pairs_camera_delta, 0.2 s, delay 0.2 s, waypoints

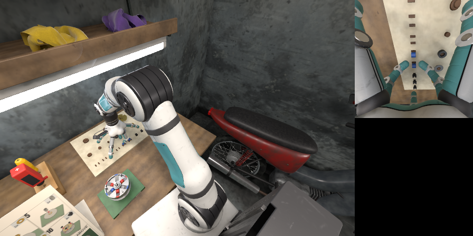R -322 125 812, 0 70 71, 12 -71 70, 155, tips 0 -119 127, 111 -37 129, 12 16 146, -69 95 129, -19 -6 147. Base. Camera 730, 0 -70 -71

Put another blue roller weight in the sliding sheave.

position x=+0 y=+4 z=+3 rotation rx=+0.2 ry=+0.0 rz=+0.1 grip=+1 thumb thumb_x=+0 thumb_y=+0 thumb_z=+0 index index_x=+0 index_y=+1 index_z=+0 middle middle_x=+0 middle_y=+1 middle_z=+0 ring ring_x=+0 ring_y=+0 ring_z=+0 little little_x=+0 little_y=+0 little_z=+0 | base forward=+0 left=+0 turn_left=+0.0
